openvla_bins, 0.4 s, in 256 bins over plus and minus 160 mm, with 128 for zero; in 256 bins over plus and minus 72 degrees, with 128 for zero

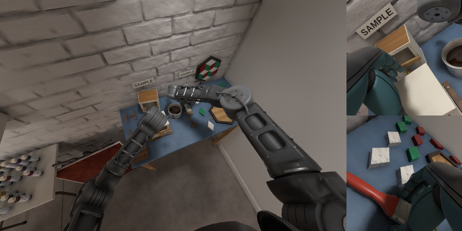R 101 -73 857, 2 52 86, 95 -28 15, 48, tips 15 15 124, 24 78 125, 6 78 125, -10 40 66. L -91 19 648, 0 49 87, 37 81 -45, 96, tips 15 12 123, 21 -106 124, 4 -106 125, -12 -107 122. Camera 737, 0 -48 -88

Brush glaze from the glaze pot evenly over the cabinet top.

128 128 128 128 128 128 104 128 133 128 128 124 128 128 124 128 128 128 128 120 131 125 128 128 128 255 128 128 128 128 128 128 128 128 128 128 128 128
